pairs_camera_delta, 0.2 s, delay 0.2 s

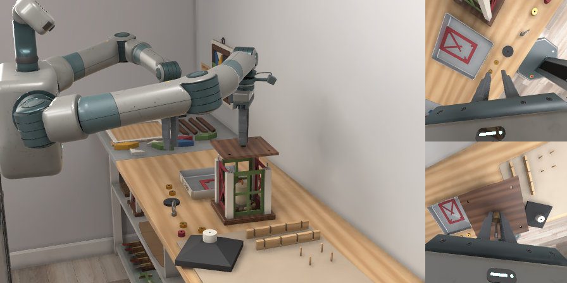R 97 -5 2063, 0 95 31, -19 30 -93, 20. L -146 11 2294, 1 95 32, -57 27 -78, 31. Base. Camera 918, -1 -95 -31

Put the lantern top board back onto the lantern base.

R: position x=+1 y=+18 z=+72 rotation rx=+0.3 ry=+0.1 rz=-0.4 grip=-20 | L: position x=+0 y=+0 z=+1 rotation rx=-0.1 ry=+0.0 rz=+0.0 | base forward=+0 left=+0 turn_left=+0.0
